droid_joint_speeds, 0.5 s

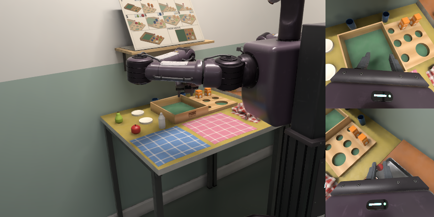R joints 101 40 -108 63 -46 34 67, 698 -197 116, 31 57 -76, 87 -49 0, 19. L joints 98 66 -96 125 -60 -24 130, 529 192 112, 63 -15 -76, -24 -97 0, 55. Torso joints 600. Base. Camera -700 697 539, 89 -28 -35, -31 -95 -6

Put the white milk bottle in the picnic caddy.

[0.00, -0.01, 0.00, -0.01, 0.00, 0.00, 0.00, 0.91, -0.06, 1.02, 0.07, 0.29, 0.23, 0.59, -1.00, 0.50, 0.000, 0.000, 0.000, 0.000]
